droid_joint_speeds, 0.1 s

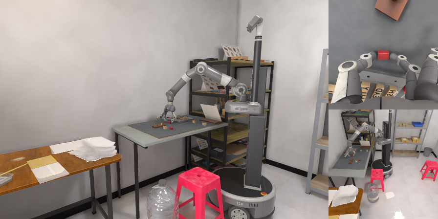R joints -16 55 -18 82 7 50 -14, 713 43 40, 6 -1 -100, 99 -15 6, 37, tips 0 -31 176, 30 122 159, 0 29 178, -30 125 157. Torso joints 742. Base. Camera 27 1887 491, 37 -91 -17, -93 -37 -1

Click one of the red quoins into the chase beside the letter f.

[0.00, 0.00, 0.00, 0.00, 0.00, 0.00, 0.00, 0.81, 0.000, 0.014, 0.000, 0.000, 0.000, 0.000, 0.000, -0.021, 0.000, 0.000, 0.000, 0.000, 0.000, 0.000, 0.000, 0.00]
